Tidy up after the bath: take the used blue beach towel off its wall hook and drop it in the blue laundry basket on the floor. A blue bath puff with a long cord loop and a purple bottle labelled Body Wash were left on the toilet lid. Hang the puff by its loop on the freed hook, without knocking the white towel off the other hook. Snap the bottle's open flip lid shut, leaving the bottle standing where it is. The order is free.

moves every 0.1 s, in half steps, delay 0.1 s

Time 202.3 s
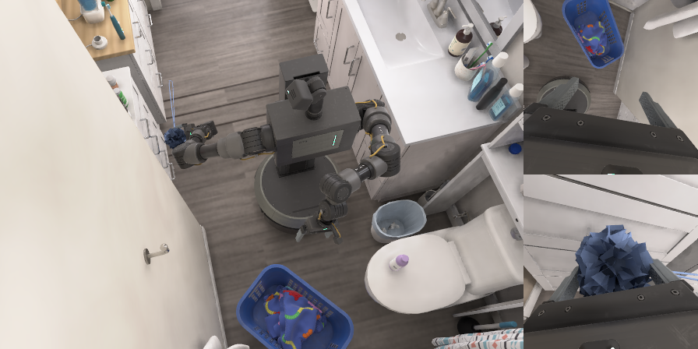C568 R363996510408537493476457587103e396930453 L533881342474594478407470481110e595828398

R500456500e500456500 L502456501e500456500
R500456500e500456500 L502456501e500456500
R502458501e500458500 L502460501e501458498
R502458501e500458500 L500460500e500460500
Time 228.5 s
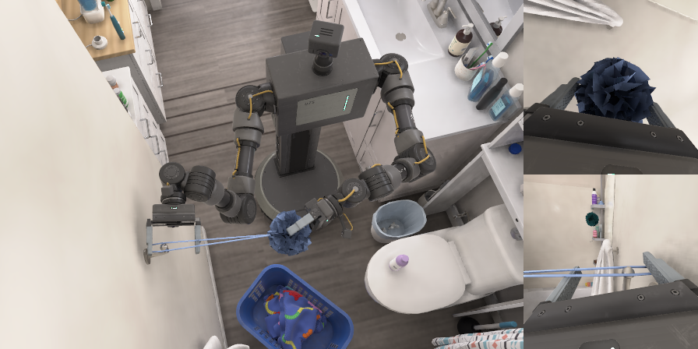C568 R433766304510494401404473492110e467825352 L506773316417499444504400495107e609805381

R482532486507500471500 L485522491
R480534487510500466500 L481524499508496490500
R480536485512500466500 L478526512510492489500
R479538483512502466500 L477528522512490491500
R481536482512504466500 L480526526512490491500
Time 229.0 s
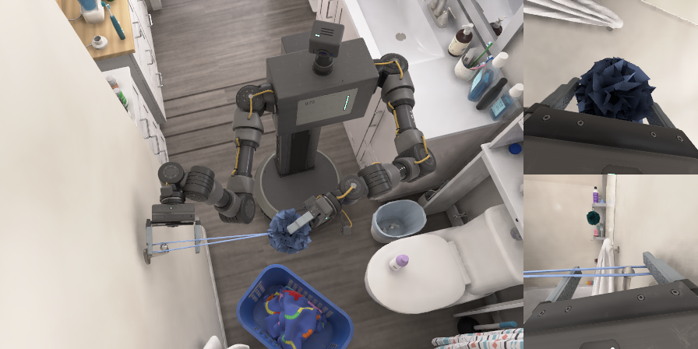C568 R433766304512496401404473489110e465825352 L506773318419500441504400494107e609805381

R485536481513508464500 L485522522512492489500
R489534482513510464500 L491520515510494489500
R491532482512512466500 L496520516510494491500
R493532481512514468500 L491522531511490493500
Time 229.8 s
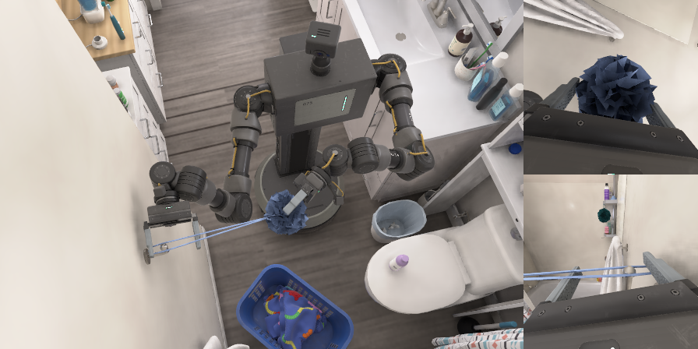C568 R434766305526499403406478475110e467821352 L503770333435504424510401486107e607800381

R524504488501504504500e533496500 L529506482501506498500
Re516492498
R528504480
R511504493 L526504495
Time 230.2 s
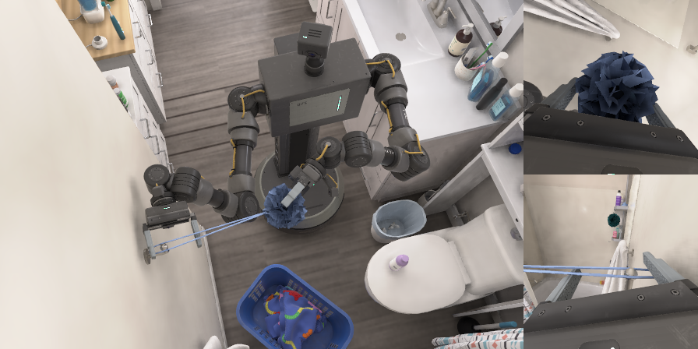C568 R436766304533496406411465470110e475817351 L503770332434502425513402486106e609802382

R484498508e374540518 L495500512
R463504509e527490501 L469502510
R466510503e562470499 L468506502
R505516486499500502500e594456505 L498504490502500500500
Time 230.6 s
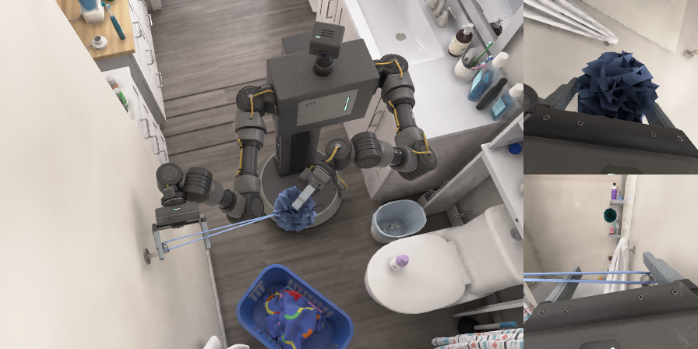C568 R439765304527499404407474474110e474819351 L507769333435502424513402486106e607800382

L516502492502502500500
R523512492e523504500
R515510492e479532499
Re475528498 L509502496
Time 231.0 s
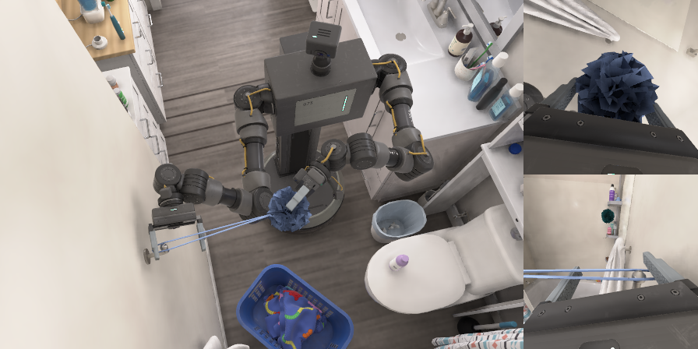C568 R438766304526498403408471476110e484813351 L505770332434502424513402486106e607800381

R512510491e509502502
Re514496498 L511502493
R514510490
R512508489504500501500
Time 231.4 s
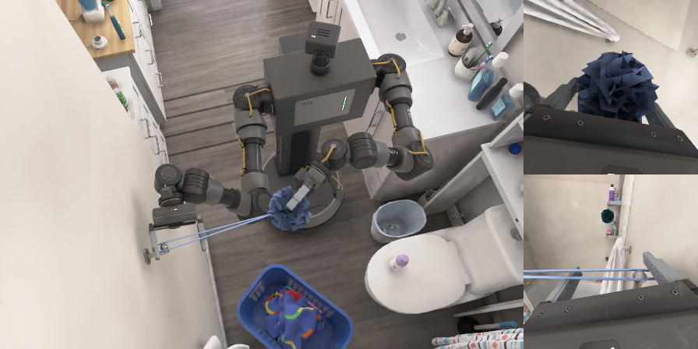C568 R438766303526498403407471476110e483815351 L505769332435502424513402486106e607800381

R504504491501506506500e494516501 L508504490500500502500
R498498490499512513500e492518500 L505504486501502504500
R492492492497518519500e492522502 L504506484503504505500
R487490497495520522500 L499508490502504508500
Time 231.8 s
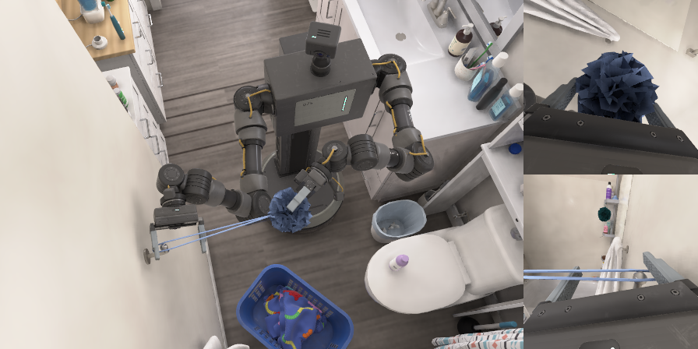C568 R438766302521499402408466481110e482818351 L506770331434502425514402485106e608802381

R484492502495518520500 L497510495502502508500
R485496506496514516500 L494508500501502506500
R491498504
R498500500499502502500
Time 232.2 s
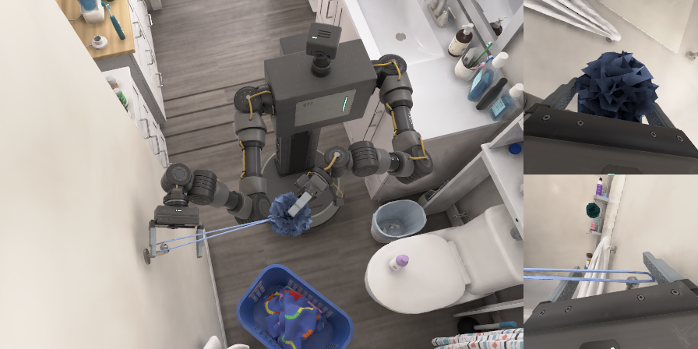C568 R435765302508499400412453493110e480822351 L505772329432500426518403483106e608805381

R503500497
R506500499
hold
R500500502
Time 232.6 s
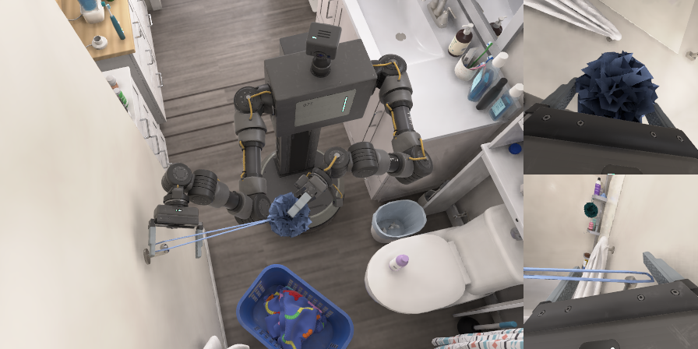C568 R434765302507498400412452494110e481823351 L505772329432500427518403483106e608805381

hold
R499502502
L500500500
hold
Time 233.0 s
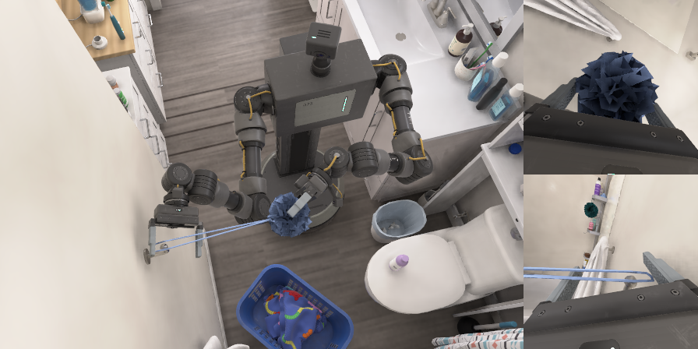C568 R434765302507498400412452494110e481823351 L505772329432500427518403483106e608805381

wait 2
R499496502
R489488505496502501500
R477478508490504501500
R464466513485506500500
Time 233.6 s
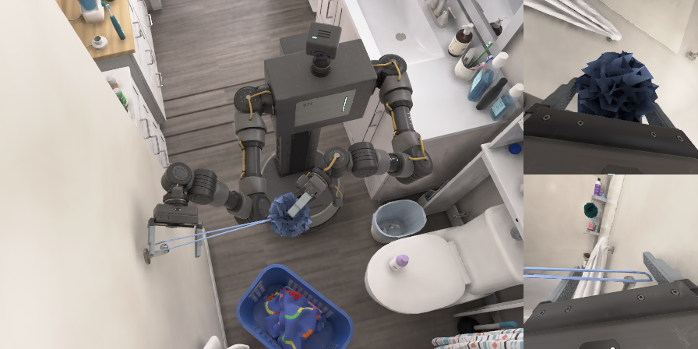C568 R433764302507497400412452495110e480822351 L505772329432500427518403483106e608805381

R451456519482508501500e501448498
R438450524478512502500e497440497
R428448527475516500500e503428503
R413444533473522499500e502414508
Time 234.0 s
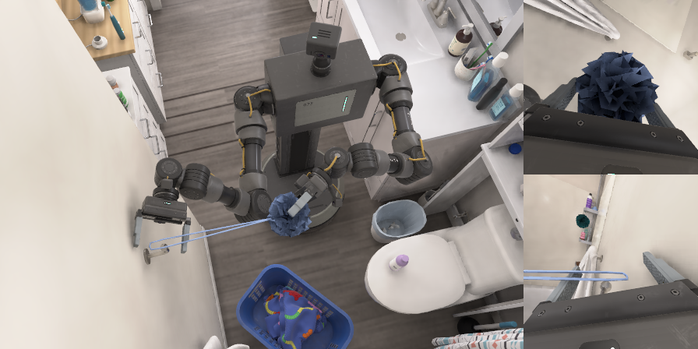C568 R425756305503486401413451504107e481812351 L505771329432498427521404484106e608807381

R491500506500500500500e500500500 L491498504500500500500
R480506509500498498497 L470498514
hold
R475508508
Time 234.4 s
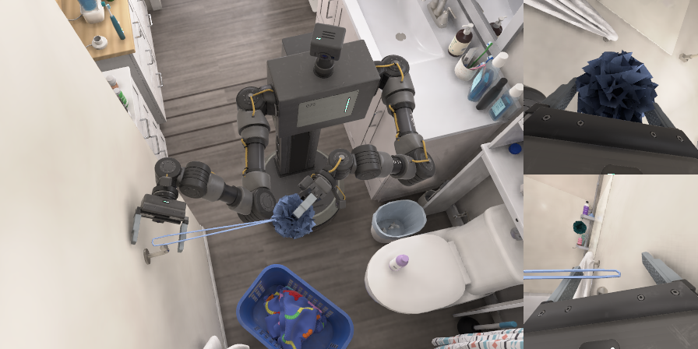C568 R425754306502481402412452507108e482809351 L507771329432497427522404483106e608807381

R480506503
R482504503499508496508 L497502497500500498500
R489506505 L490500501
R500508508
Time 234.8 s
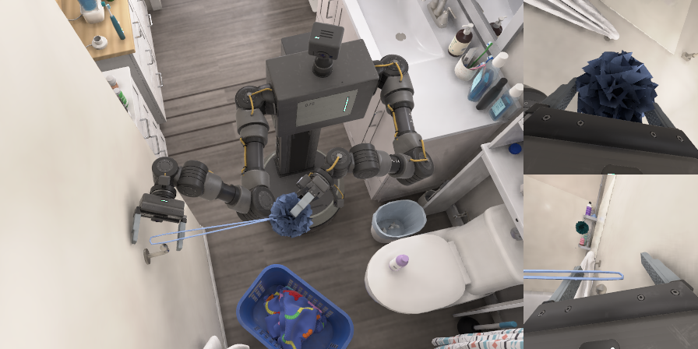C568 R425754307503481402413452506103e482808351 L506771329432497427522404483106e608807381

R509514504503504497500
R517524494511502501500
R526528481516500506500
R531530478519500510500
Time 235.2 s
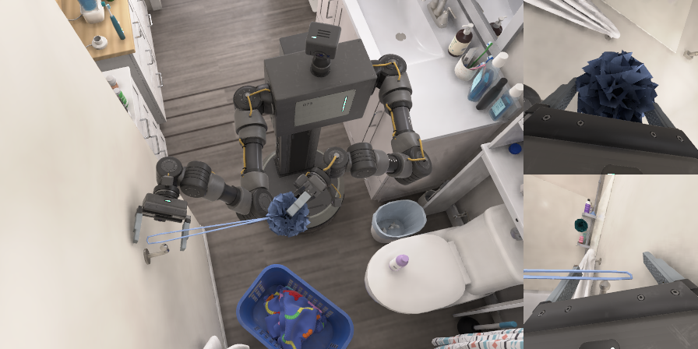C568 R426757307502484401413452506110e482814351 L504771330432498427520403484106e608807381

R528526480515500509500
R519520487512500507500
R509512496
hold
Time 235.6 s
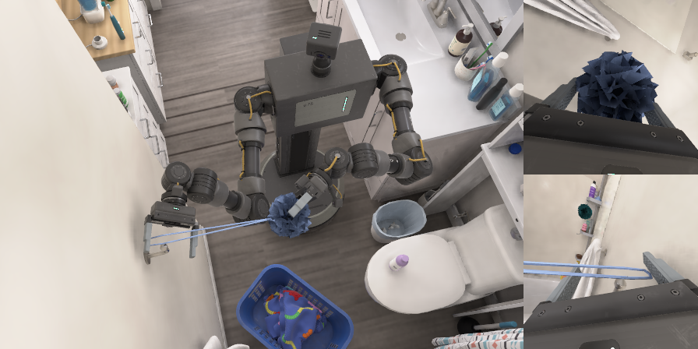C568 R432762302502495400416446501110e478823351 L505772329432498427520403484106e608807381

hold
L500498502
L502498501499500504500
hold
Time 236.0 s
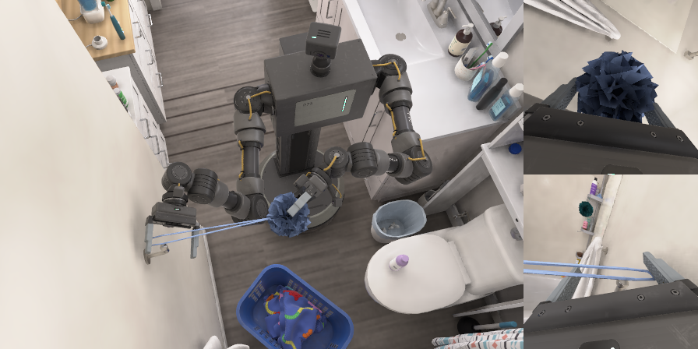C568 R432763302503496400416446500110e478824351 L505772329432499427520403483106e608806381

hold
hold
Re485504498
Re469510502
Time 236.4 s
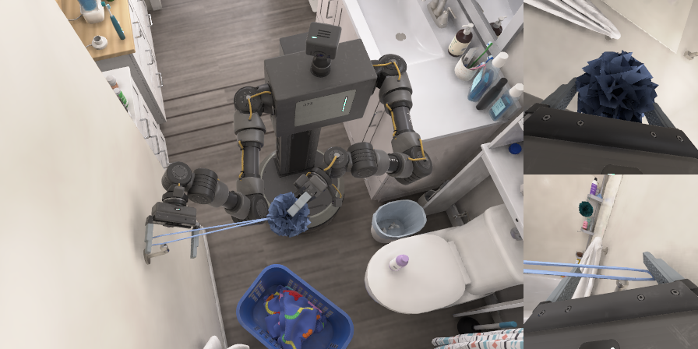C568 R432763302502496400416446500110e478824351 L505772329432499427520403483106e608806381

Re468510502
hold
hold
hold
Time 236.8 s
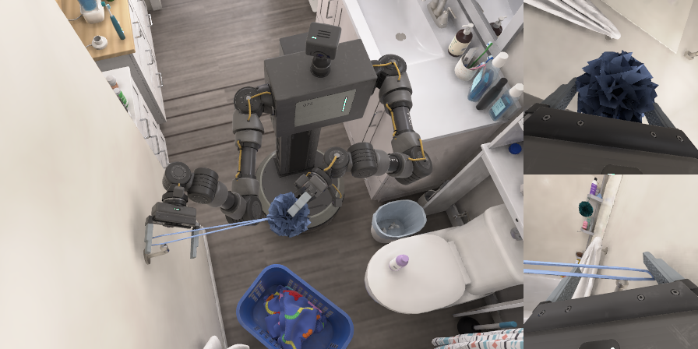C568 R431763302502496400416446500110e473825352 L505772329432499427520403483106e608806381

hold
R508494506500490492500 L500488494502500500500
R511494510500480484500 L500482485507500496500
R506502507503484479500 L497490486508500498500
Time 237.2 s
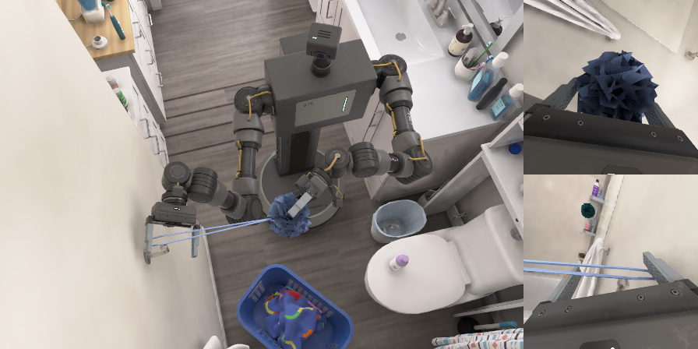C568 R433762303507496400414449497110e473824351 L505770328432500427519403482106e608805381

R499512502505494478500 L495508489
R496518499506498482500 L498514490502502501500
R498516499504500484500 L501514489
R500512500503500487500 L502510493501500504500
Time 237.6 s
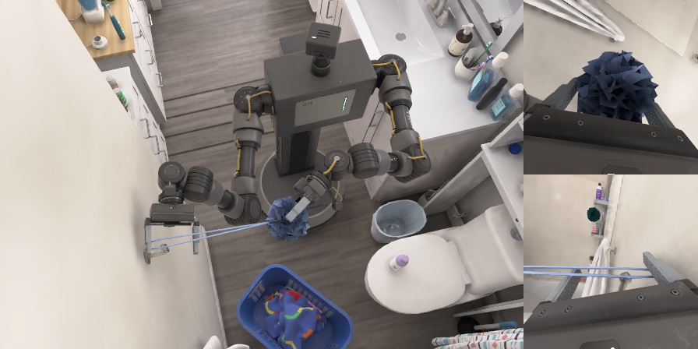C568 R432765303512497401408461491110e472823351 L504772326431505428516404478106e606803381

R500508500503500489500 L501506498
R496514499503500487500 L498506499
R491520498504500483500 L495508495502498501500
R488524495503500481500 L492510494504500499500
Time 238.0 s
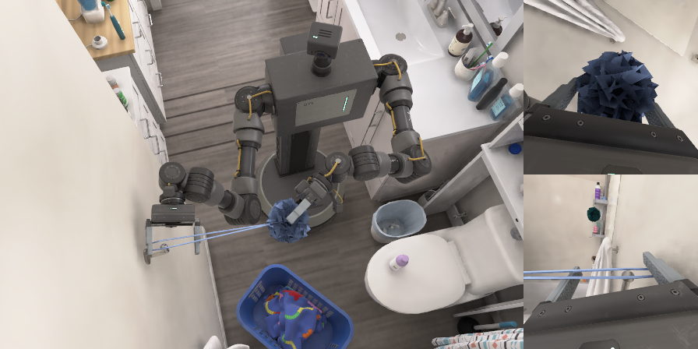C568 R433765303512498401407466490110e472823351 L505773326431504428517404479106e607805381

R486530493505502480500 L490510492
R483534492505502480500 L489512490505500497500
R481536490505502478500 L487514489
R481538490
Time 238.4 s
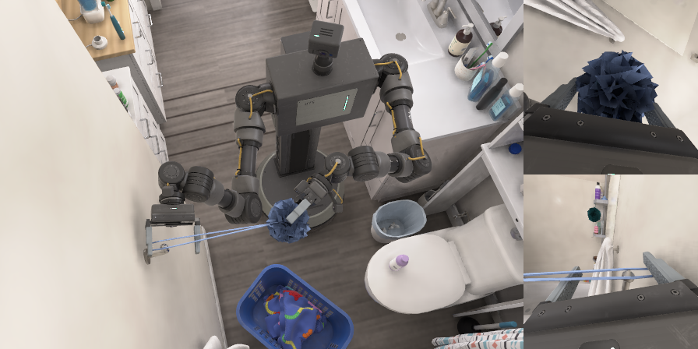C568 R433765303512498401406467489110e471823351 L505773326431503428517403480106e606805381

hold
hold
R486524493504502484500 L492504494508500498500
R491512496502502491500 L495496497506500500500
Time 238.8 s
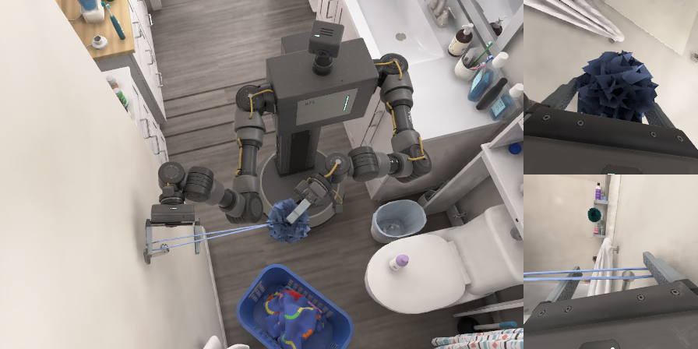C568 R433765303512498401406466489110e472823351 L505773326431502428517403480106e606806381

R492504500499504504500 L498490499505500503500
R496494507496504517500 L499486504
R501490510496502516500
L506492509
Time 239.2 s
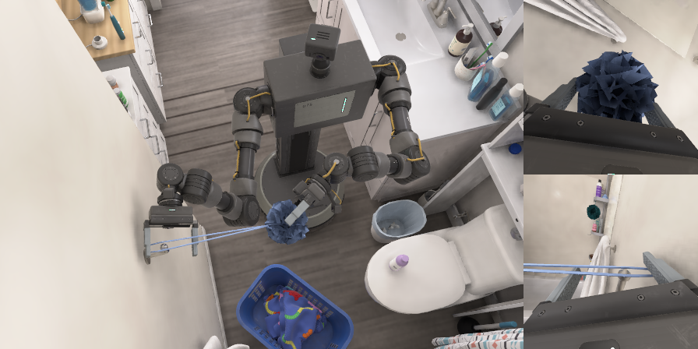C568 R431766303512498401410457490110e471823351 L503772325431505428517404477106e606804381

hold
R503502495
hold
R496502501
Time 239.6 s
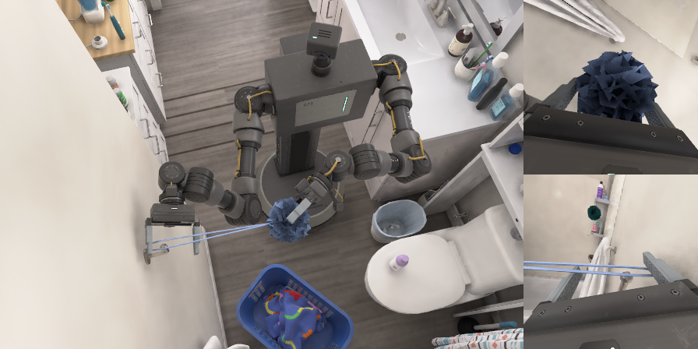C568 R433765303512497401410457491110e472823351 L505772326431505428517404477106e606804381

R499498504
hold
hold
R504500501 L502498501
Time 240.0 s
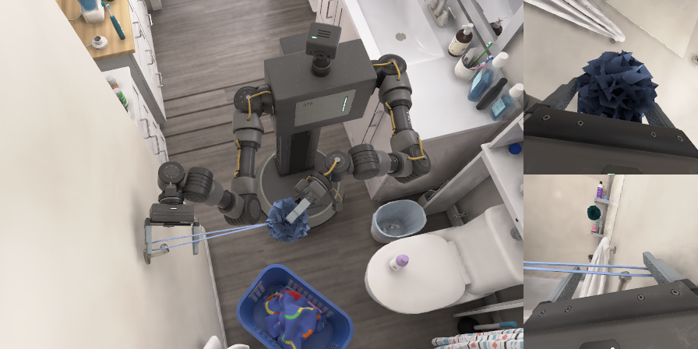C568 R432765304511497401410457491110e472823351 L504772326431504428517404478106e606804381

hold
hold
R500498502
hold
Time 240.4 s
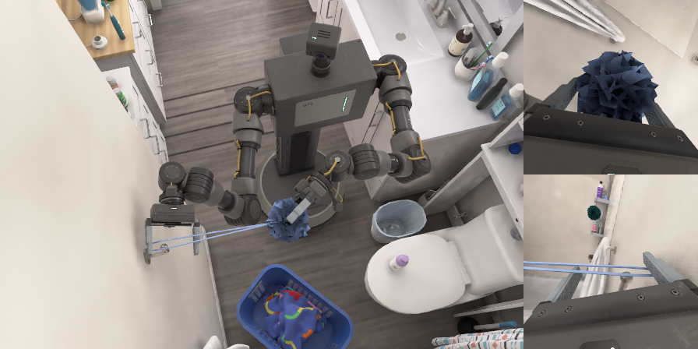C568 R433765303511498401410457491110e472823351 L504772326431504428517404477106e606804381

hold
R500504500500500494500 L500504500
R500508498501500487500 L500508498
R498510499503500487500 L500508498499502502500
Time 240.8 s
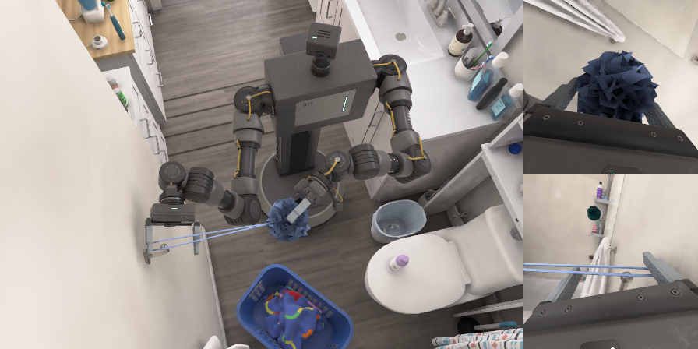C568 R433765303511497401409459491110e472823351 L504772326431504428517404478106e606804381

R498510500503500489500 L500506498
R498510499502500485500 L500506498500500502500
R495514497502500483500 L497506497
R491514496504500483500 L493504496500500500500
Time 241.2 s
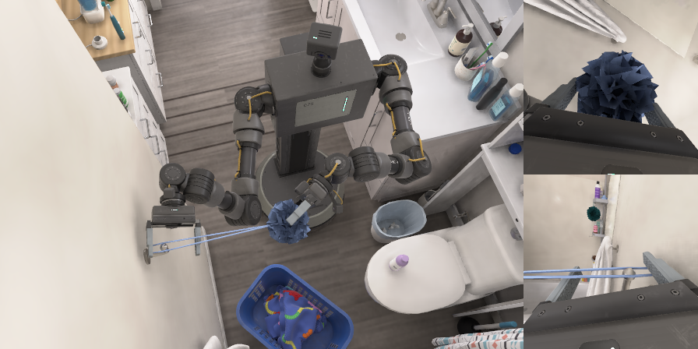C568 R433766303512498401406467490110e472824351 L505774325430505428517404478106e607805381

R488520495504502484500 L490506494501500498500
R484526494504502484500 L488508493
R482528494504502483500 L486510493503500497500
hold
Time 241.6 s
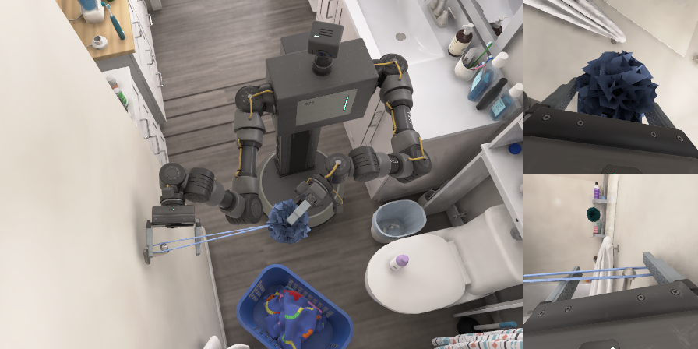C568 R433766303512498401405470489110e472824351 L505774325430504428516404478106e606805381

L485510491
hold
hold
hold
R480530493508504482500 L483510490505502497500
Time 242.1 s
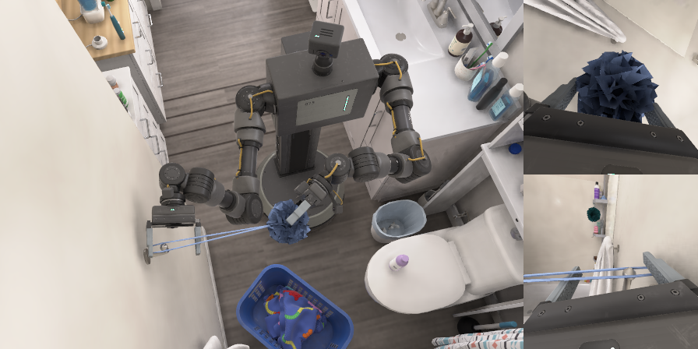C568 R433766303512498401405469489110e472824351 L505774325430504428517404478106e606806381

R476534494510504481500 L478510487507504496500
R474536496512504481500 L475512482511506495500
R472538497513504480500 L474514478512508497500
R470538497515504480500 L470516473514512497500
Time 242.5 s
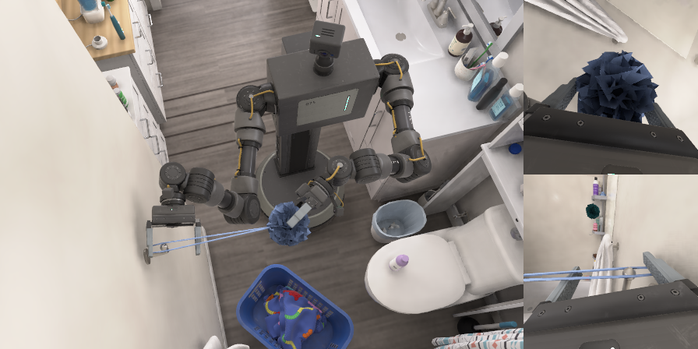C568 R433767303511502401406469489110e469825352 L505774323429506430517405475106e605805381

R468538498515502480500 L467518469514514497500
R465538501513504480500 L463518470514514497500
R463538501513504480500 L460518473512512497500
R463536499507504478500 L457514484507508494500
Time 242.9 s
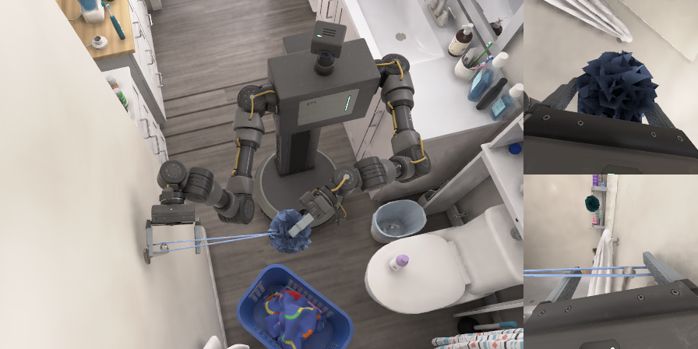C568 R433767303510508401406468488110e464825352 L506775318424508436517406469106e604805381

R475510492499500496500 L473504499498498499500
L474504503498496499500
hold
R486510493501502489500 L475500500
